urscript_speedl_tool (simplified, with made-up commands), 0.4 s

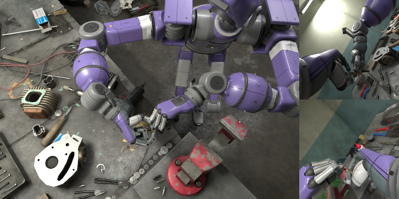R 32 758 254, 96 25 8, -1 34 -94, 0, tips 20 35 107, 20 55 108, 7 45 62, -10 43 56. L 33 733 246, -36 71 -60, 81 56 17, 0, tips 17 -36 106, 19 -53 108, 6 -45 63, -10 -43 57. Camera 1030, 1 90 44, 100 -1 0

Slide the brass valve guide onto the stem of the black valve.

right: speedl(in_tool([0.000, 0.000, 0.000, 0.00, 0.00, 0.00]), a=5)
right: rq_move(255)
right: set_thumb([0.000, 0.000, 0.000])
right: set_index([0.000, 0.000, 0.000])
right: set_middle([0.000, 0.000, 0.000])
right: set_ring([0.000, 0.000, 0.000])
left: speedl(in_tool([-0.007, 0.005, -0.047, 0.00, 0.00, 0.00]), a=5)
left: rq_move(210)
left: set_thumb([-0.003, 0.032, 0.002])
left: set_index([-0.005, -0.039, -0.003])
left: set_middle([0.000, -0.002, 0.016])
left: set_ring([0.000, 0.002, 0.012])
